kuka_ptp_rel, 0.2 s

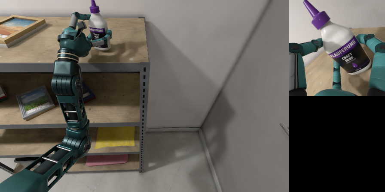R joints 63 52 119 16 -42 147, 353 -528 485, 37 -93 5, -34 -19 -92, 71, tips 0 -38 151, 48 28 152, -32 19 151. Torso joints 599. Camera -159 -224 730, 45 -52 -73, -74 -67 3

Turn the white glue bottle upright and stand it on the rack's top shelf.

PTP_REL {A1 -0.06, A2 -0.28, A3 0.05, A4 0.01, A5 0.20, A6 -0.11}
GRIP(55.9)
